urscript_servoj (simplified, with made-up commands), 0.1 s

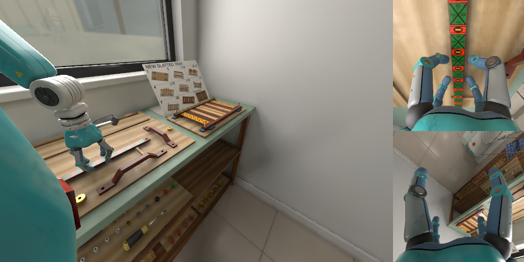R joints 93 30 -51 85 94 -113 -14, 444 -61 395, 0 0 -100, 0 100 0, 126, tips 0 -73 123, 72 0 123, 0 72 123, -72 0 123. L joints -9 105 -50 128 -120 36 0, 158 499 33, -1 0 -100, 71 -70 -1, 50, tips 0 32 123, 31 0 123, 0 -31 123, -31 0 123. Torso joints 535. Base. Head 42 32. Camera 143 60 331, 63 57 -53, 67 -74 0
right: servoj([1.6147, 0.5190, -0.8924, 1.4856, 1.6439, -1.9688, -0.2475])
right: rq_move(0)
right: set_thumb([0.000, -0.073, 0.123])
right: set_index([0.072, 0.000, 0.123])
right: set_middle([0.000, 0.072, 0.123])
right: set_ring([-0.072, 0.000, 0.123])
left: servoj([-0.1579, 1.8325, -0.8661, 2.2258, -2.1020, 0.6265, -0.0035])
left: rq_move(154)
left: set_thumb([0.000, 0.032, 0.123])
left: set_index([0.031, 0.000, 0.123])
left: set_middle([0.000, -0.031, 0.123])
left: set_ring([-0.031, 0.000, 0.123])
set_torso([0.535])
set_base([0.000, 0.000, 0.0000])
set_head([0.7307, 0.5564])

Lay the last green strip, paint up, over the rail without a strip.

left: servoj([-0.1579, 1.8187, -0.8662, 2.2207, -2.1123, 0.6357, 0.0010])
left: set_index([0.031, 0.000, 0.124])
